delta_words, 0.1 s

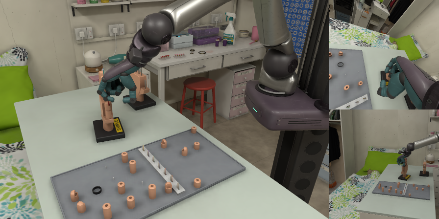R -131 338 685, 1 100 0, -98 1 19, 14, tips 17 26 105, 18 65 105, 6 44 73, -10 40 65, -21 39 58. Base. Camera 528, 0 46 89, 100 0 0

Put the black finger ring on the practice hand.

R left 22 down 42 near 68 cw 3 tipleft 1 open 7t500496501i499507502m500500501r500500501l500500500
